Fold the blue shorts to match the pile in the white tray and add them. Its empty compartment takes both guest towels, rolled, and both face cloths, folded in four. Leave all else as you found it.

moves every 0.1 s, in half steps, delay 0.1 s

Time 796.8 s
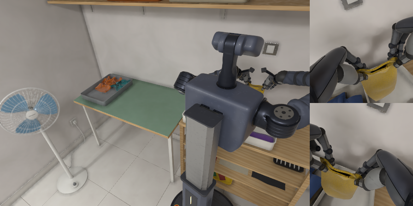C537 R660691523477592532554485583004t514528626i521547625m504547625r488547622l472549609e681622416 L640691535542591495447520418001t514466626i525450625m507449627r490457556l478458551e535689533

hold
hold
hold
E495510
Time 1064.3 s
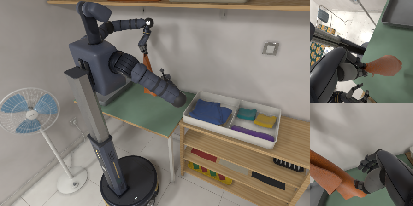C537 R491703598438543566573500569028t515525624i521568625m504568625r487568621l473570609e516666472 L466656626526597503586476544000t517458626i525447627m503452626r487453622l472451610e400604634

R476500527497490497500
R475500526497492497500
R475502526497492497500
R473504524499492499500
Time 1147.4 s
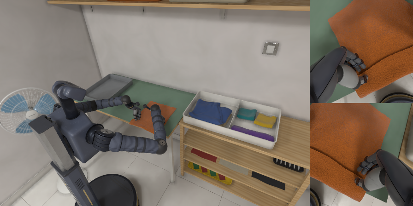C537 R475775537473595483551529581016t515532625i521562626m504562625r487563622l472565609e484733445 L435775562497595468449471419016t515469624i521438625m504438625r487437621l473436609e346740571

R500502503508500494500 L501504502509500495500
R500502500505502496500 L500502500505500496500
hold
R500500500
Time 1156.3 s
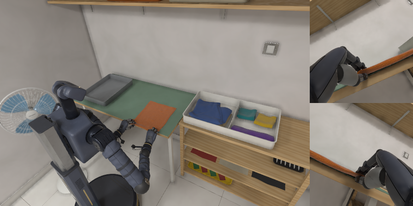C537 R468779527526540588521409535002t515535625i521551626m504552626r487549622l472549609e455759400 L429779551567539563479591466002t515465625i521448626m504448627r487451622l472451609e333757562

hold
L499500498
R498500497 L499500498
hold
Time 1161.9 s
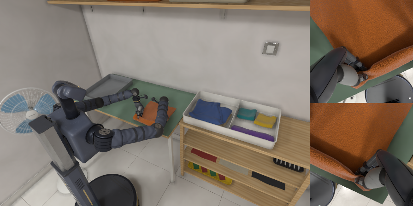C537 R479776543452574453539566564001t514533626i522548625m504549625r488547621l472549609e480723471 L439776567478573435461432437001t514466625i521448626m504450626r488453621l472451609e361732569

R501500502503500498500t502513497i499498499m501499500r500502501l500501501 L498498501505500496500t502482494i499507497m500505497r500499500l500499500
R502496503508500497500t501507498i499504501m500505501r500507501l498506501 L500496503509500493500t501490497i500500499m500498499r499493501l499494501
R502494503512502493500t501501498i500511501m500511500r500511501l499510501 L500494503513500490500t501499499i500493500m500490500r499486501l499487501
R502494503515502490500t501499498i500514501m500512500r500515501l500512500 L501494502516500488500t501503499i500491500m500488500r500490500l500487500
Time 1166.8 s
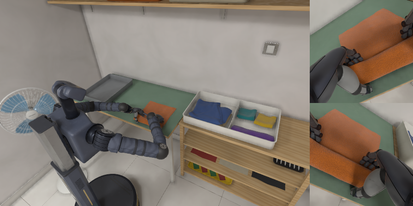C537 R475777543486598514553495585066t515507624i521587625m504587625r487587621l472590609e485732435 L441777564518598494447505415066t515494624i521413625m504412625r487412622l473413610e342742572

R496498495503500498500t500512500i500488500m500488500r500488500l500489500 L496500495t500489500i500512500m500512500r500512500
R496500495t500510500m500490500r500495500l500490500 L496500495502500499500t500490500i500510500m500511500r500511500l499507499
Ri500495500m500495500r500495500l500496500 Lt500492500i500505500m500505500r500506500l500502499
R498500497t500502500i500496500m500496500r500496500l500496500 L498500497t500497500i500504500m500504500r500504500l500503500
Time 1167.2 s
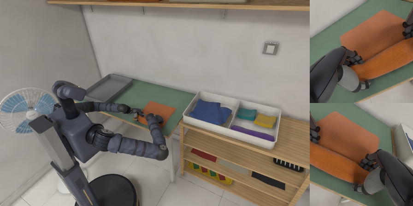C537 R474777542487598516552493585037t515521624i521573625m504572625r487574621l472574610e485732434 L440777563519598496447507415037t515480625i521428626m504428625r487428622l472424609e342742571

R496500495t500499500i500499500m500499500r500494500l500496500 L496500495i500501500m500501500r500503500l500504500
R498500494t501513497i500492498m500495499r500493500l500494500 L496500495t501488497i499509498m500505499r500507500l500509500
R496500495502500499500t502526492i499486496m500492497r500494500l500495500 L496500495t502475492i499515496m500508497l500508500
R496502495t502526492i499486497m500492498l500496500 L496502495t502476493m500508498r500505500l500506500
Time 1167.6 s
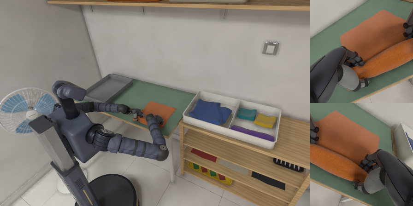C537 R474777541487598516553493585030t515524624i521570625m504570625r487569621l472570610e485732433 L440777562520598496447507415030t516476624i521431625m504431625r487432622l472429609e342742571

R496502495t501511497i500493499r500495500l500496500 L496502495t500490497i500506499m500504499r500504500l500504500
R498504494t500500501i500497500m500497500r500496500l500496500 L498502497502500499500t499500501i500502500m500501501r500504500l500504500
R497506492t500497501i500498500m500498500r500496500l500496500 L498500497t499503502i500502501m500501501r500504500l500504500
Rt499496502m500498501r500496500l500497500 L498500497t499504502i500501501
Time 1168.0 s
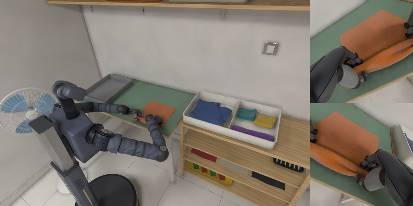C537 R473777541488598517552492585009t516539621i521562624m504564624r487563622l472565610e485732432 L439777561520598496447508415009t516462621i521439624m504437624r487438622l472436609e341743571

Rt499496502i500499501 Lt499503501r500503500l500503500
Rt499496502i500500501l500499500 L500502500t500502501m500501500r500503500l500503500
Rr500497500l500498500 Lt500502501
Rm500498500l500498500 Lt500502501
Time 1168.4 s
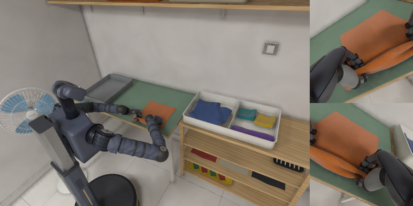C537 R473777540488598517552491585016t515532624i520562625m504563625r487560622l472561610e485732432 L439777561520598497447508415013t516467623i521439625m504438625r487442622l472441609e341743571

Rr500497500l500498500 Lr500501499
Lt499501500
R497506500497500502500 L500500500498500501500r500501500l500501500
R498506501488500507500t500499500 L502498503489500506500e508488507
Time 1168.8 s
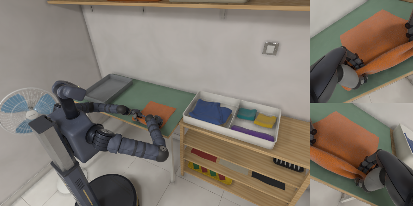C537 R473777540488598517552492585016t515531624i520562625m504562625r487559622l472559609e485732432 L439777561520598497447508415015t515469624i521440625m504438625r487443621l472441609e341743571

R500504503480502513500i501500500 L505494506481500512500t500501500
R502502506477502516500 L506494508477500513500
R502502509476500514500 L506494508477502513500
R501500507476500514500 L505494509477500513500
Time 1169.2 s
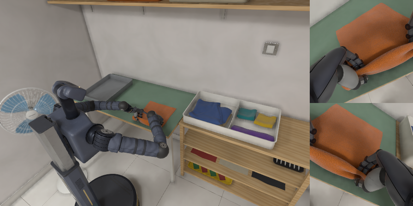C537 R473776541480598504553507584017t515530624i521562625m504561625r487558622l473559609e486731437 L440777562512598483447492415016t515470624i521440625m504438625r487444622l472442609e343740572

R503500508477500516500e502482542 L505494509478500515500i500499500
R503500508477500516500 L505496509478500515500
R505498509478500515500 L506496508479500512500
R505498509480500513500 L506496508479500512500
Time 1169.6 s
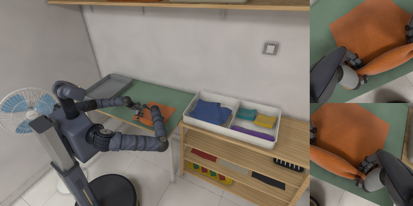C537 R474776542469594487551528581017t515530624i521562625m504561625r487558622l473559609e486728446 L440775563502594467449472419016t515470624i521439625m504438625r487444622l472442609e347738572

R505498509479500512500 L505496509481500512500
R505498509479500512500 L505498509481500512500
R505498509481500512500 L505498509481500512500
R503498508481500512500 L505498509481500512500
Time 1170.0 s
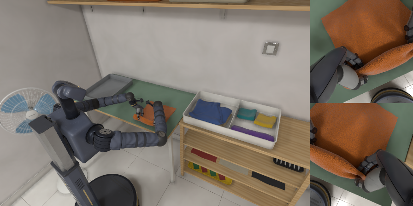C537 R475775543461588473548545576017t515530624i521562625m504561625r487558622l473559609e485726455 L441775564493588453452456424016t515470624i521439625m504438625r487444622l472442609e352736572

R503498508481500512500 L506498508481500512500
R505498509481500512500 L506498508481500512500
R505498509482500509500 L505498509483500511500
R507498509482500509500 L505498509483500511500
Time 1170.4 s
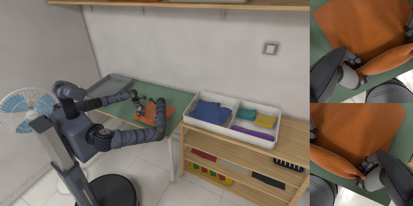C537 R475775544453579461543559568017t515530624i521562625m504561625r487557622l473559609e482724464 L442774565485580441457442431016t515470624i521439625m504438625r487444622l472442609e358733570

R506500508485500510500 L503500508485500510500
R504500505489500506500 L504500505489500506500
Rt500494500i500507500m500508500r501508499l499512500
hold
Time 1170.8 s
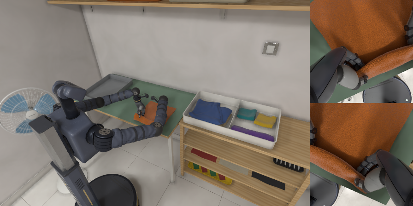C537 R476774545448572454539568562019t515529624i521564625m504563625r487559622l472561610e479722473 L443774567481573434461433437016t515470624i521439625m504438625r487444622l472442609e363731569

Rr500509500l500510500
Rm500504500r500507500
R500500500 L500500500
Rm500503501
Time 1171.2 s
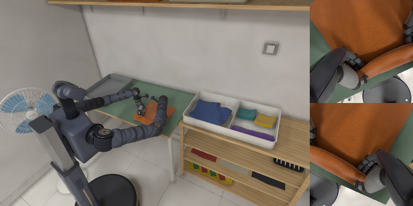C537 R476774545449572454539568562029t515524624i521569625m504568625r488568621l472571610e479722473 L443773567481573434461433437016t515470624i521439625m504438625r487444622l472442609e363731569

Rt500502500m500501501r500499500l500498500
R501500502508500497500t501504500r500495500l500496499 L501502502505500496500m500500501r500499500l500498500
R504500505515500490500t500500501r500498500l500499499 L501504504514500492500t500502501i500497501m500497501r500494500l500494500
R504500505517500489500t500504499i500499500m500499500r500496500l500497500 L501504504517500489500t500503501i500495501m500495501r500491500l500490500
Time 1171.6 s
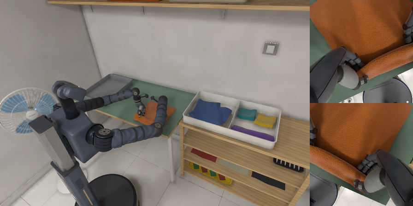C537 R476774546450575457541564565027t515527624i521569625m504568625r488567621l472568609e479723472 L443774567483575436459435435017t515470624i521439625m504438625r487443622l472441609e362731569

R502500506518500491500t501513497i499493499m500496499l500497500 L502502503517498489500t500503500r500491500
R503500508518500491500t500501500i500498500m500499500r500501500l500501500 L504502505515500490500l501494500
R505502506515500490500t500496501r500502500l500501500 L503502508515500490500
R503500508512500493500i500502501r500503500l500503500 L503502508514500492500
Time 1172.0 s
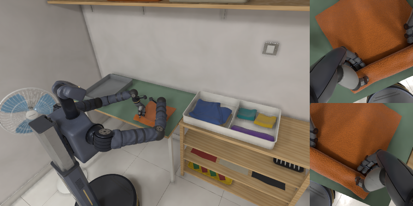C537 R478775548457585468546551573022t515530624i521566625m504567625r488566621l472568609e482724465 L444775569490584447454449427024t515473624i521434626m504433626r487433622l473431609e357733570

R505500509511500494500 L503500508511500494500
R505500509508500494500t500499500 L505500509508500497500
R506500508505500496500 L506500511505500496500
R506500508503500498500 L507500509505500496500
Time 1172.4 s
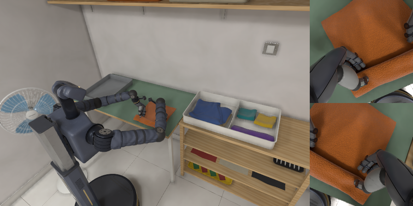C537 R479775550461588473548545576025t515527624i521567625m504567625r488568621l472570609e483725463 L445775570492588452453455424025t515473624i521434626m504433626r487433622l473431609e357734571

R505500509504500499500 L505500509
R505500509504500499500 L505498509503500498500
R506500511503500498500 L506498511503500498500
R506500511 L506500511
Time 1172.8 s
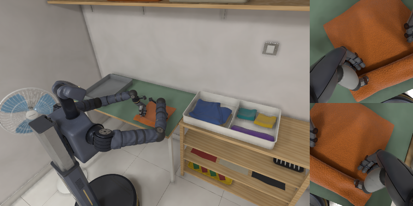C537 R480775552462589475548542577025t515527624i521567625m504567625r488568621l472570609e482725464 L447775573494589455452458423025t515473624i521434626m504433626r487433622l473431609e357733571

R506500511502500499500 L507500509502500499500
R507500509 L507500509
R506498511 L506500508
R503498508 L503500508
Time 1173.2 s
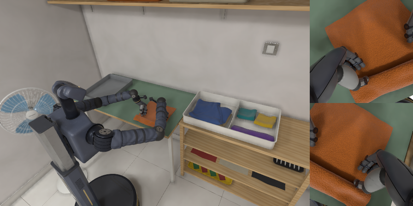C537 R482775554462589476548541577025t515527624i521567625m504567625r488568621l472570609e481725466 L448775575495589456452459423025t515473624i521434626m504433626r487433622l473431609e358732570

hold
L500500500
hold
Rt500498500i500502500m500502500r500502500l500502500 Lt500501500i500498499m500499499r500499500l500499500
R498496494505500496500t500493500i500507500m500507500r500507500l500507500 L498494497506500498500t500507500i500492499m500493499r500492500l500493500
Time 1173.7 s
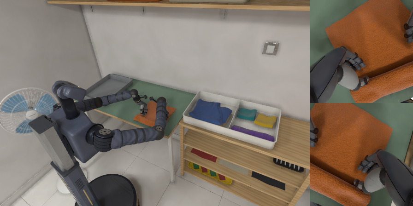C537 R482775555462590476548541577025t515527624i521567625m504567625r488568621l472570609e481725467 L448775576495589456451459423025t515473624i521434626m504433626r487433622l473431609e358732570

R494488487509500493500t500493500 L495486494511498494500m500493500
R491482482514500492500 L494480489514498492500i500495500
R489480483514500492500 L492480486514500492500
R489482483515500490500 L489482483515500490500
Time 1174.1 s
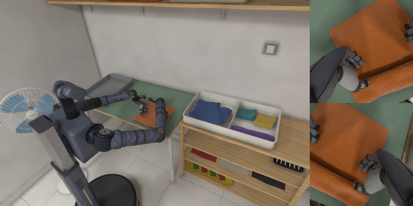C537 R481773553467592482550534580039t515520624i521573625m504574625r488574621l473576609e483725461 L448773575499592462451466420038t515479624i521426625m504427625r487425622l473424609e356733571

R488482481517498489500 L487484480517500489500
R485484478518498491500 L485484478517500489500
R485486474518500491500e513498449 L486484476517500489500e476502509
R485490474519500488500 L485490474519500488500
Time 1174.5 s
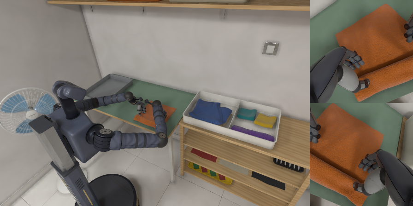C537 R479769549474596493552520583039t515520624i521574625m504574625r488575621l473576609e486726451 L445769571506596474449480417039t515480624i521426625m504426625r487425622l473424609e350734573

R486494476519500488500 L485494474519500488500
R486500476518500491500 L485500474518500491500
R486502476518500491500 L486502476518500491500
R485506474517500489500 L486506476517502489500
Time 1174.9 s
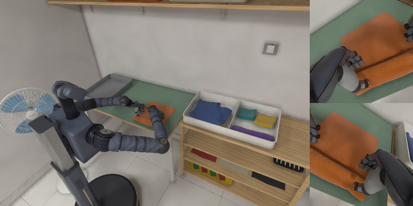C537 R476768544482598507553503585039t515520624i521574625m504574625r488575621l473576609e488727440 L442768566515598487448497415039t515480624i521426625m504426625r487425622l473424609e346736574

R483506475515500490500 L484506477515502490500
R485506478514500492500 L485508478515500490500
R489506483514500492500 L488508481514500492500
R492510486512500493500 L492510486512500493500
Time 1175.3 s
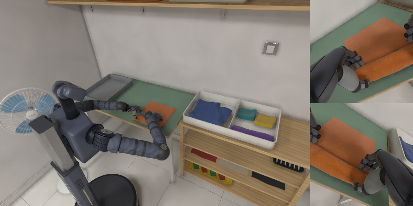C537 R473769539491597520552487584039t515520624i521574625m504574625r488575621l473576609e487729429 L439769561523597501448513416039t515480624i521426625m504426625r487425622l473424609e342740573

R493514488511500494500 L494512489511500494500
R495518491509500495500 L495518491509500495500
R495518494506500495500 L497518492506500495500
R496518495505500496500 L496518495505500496500e493504498
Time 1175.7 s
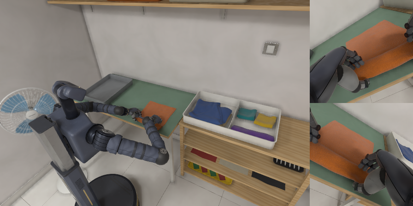C537 R471772537495596528552479583039t515520624i521574625m504574625r488575621l473576609e485732425 L438772559527596508448522417039t515480624i521426625m504426625r487425622l473424609e340743571

R498518497503500498500 L498516497
R499518498 L499516498502500499500
R500516500502500499500 L499516498
R500510500 L500510500
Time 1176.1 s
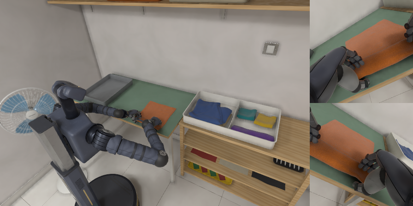C537 R471776537497595530551476582039t515520624i521574625m504574625r488575621l473576609e484734424 L438776558529595510449524418039t515480624i521426625m504426625r487425622l473424609e339744571

L500504500
hold
hold
R500500503503500500500t500505500i500495500m500495500r500495500l500495500 L501502504502500499500t500495501i500504501m500505500r500506500l500504500
R501500504 L502502506504500499500
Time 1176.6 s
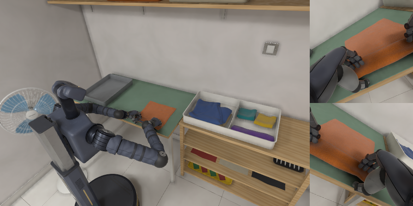C537 R471777537497595530551475582039t515520624i521574625m504574625r488575621l473576609e484734424 L438777559529595510449524418038t515480624i521426625m504426625r487425622l473424609e339744571

R502500506504500499500t500505500i500495500m500495500r500495500l500495500 L502502506506500498500t500495500i500505500m500505500r500506500l500504500
R502500506506500498500t500504500i500495500m500495500r500495500l500495500 L502500503505500496500t500494500i500507500m500506500r500506500l500504500
R501500504505500496500t500504500i500495500m500495500r500495500l500495500 L501500504505500496500t500494500i500507500m500505500r500506500l500505500
R502500503506500495500i500494500m500495500r500495500l500495500 L501500504506500495500t500495500i500506500m500505500r500506500l500505500
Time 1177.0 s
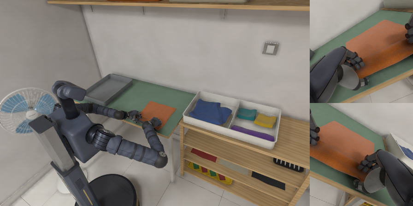C537 R471777538498594533551472581028t515525624i521568626m504568625r488569621l473570609e483735424 L438777560530594513449528419027t515474625i521432626m504433626r487432622l473429609e339745571

R502500503509500495500t500504500i500494500m500495500r500495500l500495500 L502500503509500495500t500495500i500507500m500506500r500506499l500505500
R502500503509500495500t500504500i500494500m500495500r500495500l500495500 L502500503509500495500t500494500i500507500m500506500r500506499l500505500
R502500503511500494500t500504500i500494500m500495500r500495500l500495500 L502502503511500494500i500507500m500506500r500506500l500505500
R501500502512500493500t500504500i500494500m500495500r500495500l500495500 L501502504512500493500t500494499i500508499m500506499r500505500l500505500
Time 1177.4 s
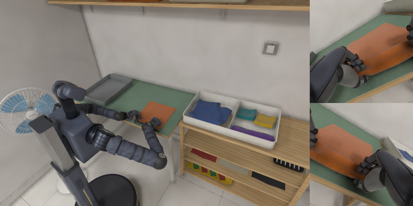C537 R472777539501592539550466580017t515530624i521560626m504562625r488562622l473564609e482737423 L439776561534592519450534420013t515468625i521441626m504439626r487439622l473435609e339745570

R501500502509500493500t500504500i500494500m500495500r500495500l500495500 L501502504509500493500t500494499i500508499m500506499r500505500l500505500
R501500502509500493500t500505500i500493500m500494500r500495500l500495500 L502502503509500493500i500508499m500506500r500506500l500505500
R501500504511500494500t499506500i500493499m500494500r500495500l500495500 L502502503511500494500t500499500i500507499m500506500r500506500l500506500
R501500504509500495500t499507499i500492498m500493499r500495500l500495500e496506495 L502502503509500495500t500498499i500507498m500506499r500506500l500506500e501500502
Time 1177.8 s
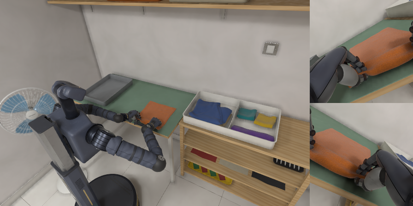C537 R472776539506589546548457577009t516532625i521554626m504557626r488556622l473558609e480739421 L440776562539588526452543424005t515466625i521447626m504444626r487445622l472442609e338746569

R501502502508500497500t499503499m500492499r500495500l500495500 L501502502506500495500m500508499r500506499l500506500
R503502500506500495500m500492498r500495500l500495500 L501504502506500495500t500491498m500503499l500506500
R502502499505500496500t500510498m501497498r500495500l500496500 L500504500t500485496i499505498m500503498
Rt500517496i499494498m501497497 Lt501479494i499508497m501504497
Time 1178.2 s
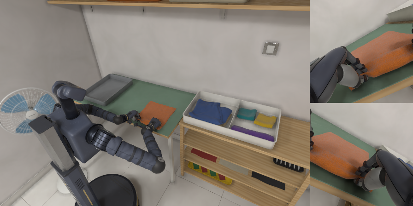C537 R473776540509585552546450574006t516530626i521549625m503552627r488550622l472551609e479741419 L440776562542585532454550427004t515468625i521451625m504448627r487452622l472450610e338747569

Rt500522494i499492497m501496497 Lt501479494i499510496m501505497
R501502502t500521493i499491496 Li499510496
Rm500495498
hold
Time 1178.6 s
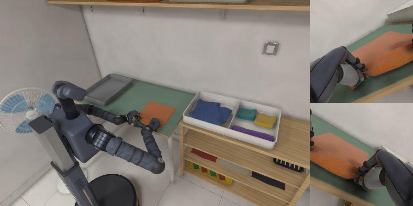C537 R473776540509585552546450574003t517533626i521550626m504552625r488548622l473549609e479741419 L440776562542585532454550427000t516465625i522449626m504450625r487453621l472451610e337747569

hold
hold
R502494503494502505500 L501496504495498504500
R505486506488502507500 L502488506489498509500
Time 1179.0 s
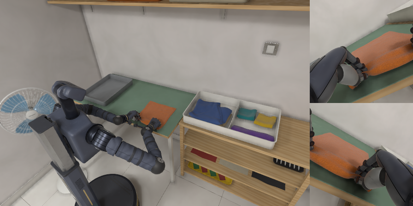C537 R473776540509585552546450574002t517534625i522551626m504551625r488548622l473549609e479741419 L440776562542585531454550426000t516465625i522449626m504450625r487453621l472451610e337747569

R507480509480500510500 L506480508481500512500
R507476512477500513500 L507474509477500513500
R507476512477500516500 L507476512476500514500e514472514
R508482514475500517500 L508482514474500515500e516472513
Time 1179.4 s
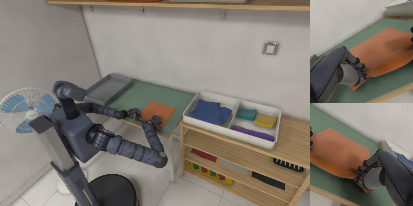C537 R474771542500593537551468580001t516534625i522551626m504550625r488547622l473549609e484734426 L441772564533593517450532419000t516465625i522449626m504450625r487453621l472451610e340742572

R510484515474500515500 L510484515474500515500e516474510
R509488518474500515500 L511486517474500515500i498511496m500504499
R512490519474500515500 L510488520475500517500
R513490520474500515500 L512490521477500516500
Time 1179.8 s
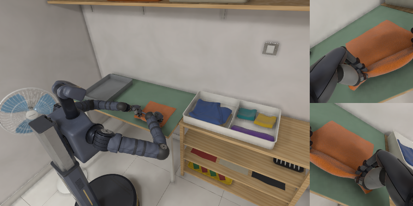C537 R476769545489598518553491584001t516534625i522550625m504550625r488547622l473549609e487728436 L443769567521598498448510415000t515465625i521450626m504451625r487453621l472451610e344737574

R512492521474500515500 L513494520476500514500
R512496521474500515500 L513496520474500515500
R512500521477500516500 L512498521474500515500
R513502520477500516500 L513500523476500514500
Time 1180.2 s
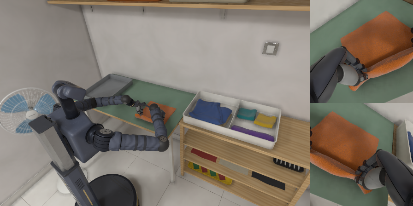C537 R478768548478598502553510584001t516534625i522550625m504550625r488547622l473549609e487726445 L445768570511598482448490415000t515465626i521450625m504451625r487453621l472451610e347735574

R515504522476500514500 L513504523476500514500
R515506522474500515500 L513506523476500514500t502480493
R513508523474500515500 L512508521477500516500i499510496
R512508521476500514500 L512510521475500517500
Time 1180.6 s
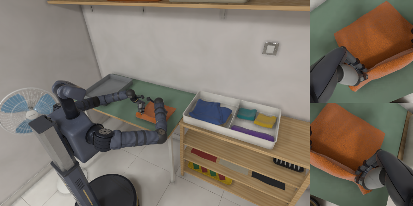C537 R481769552465592481550535579001t515534625i522550625m504550625r488547622l473549609e484722461 L447769574498592462451466420000t515466626i521451625m504452625r487453621l472451610e356731572

R512510519476500514500 L513510520476500514500
R511512517476500514500 L511512517476500514500
R511514517476500514500 L508514517477500516500
R510516515476500514500 L510516515477498516500
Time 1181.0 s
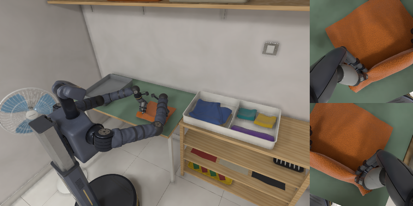C537 R483771555456584467545552572000t515534625i522550625m504549624r488547622l473549609e480720472 L449771577489584447455448427000t515466626i521451625m504452625r487453621l472451610e363728570

R506514511480500510500 L507512512481498512500
R505508506488500507500 L503510508488500507500
R504504502 L500504503494500502500
R500500500497500500500
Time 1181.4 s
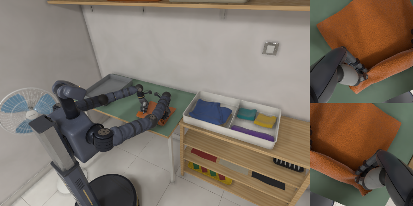C537 R484773557450575457540564565000t515534625i522550625m504549624r488547622l473549609e471717486 L450773579483575437460436435000t515466626i521451625m504452625r487453621l472451610e372723565

L500500500
hold
hold
R502504503502500499500 L502502503
R503506508 L505504506503502500500
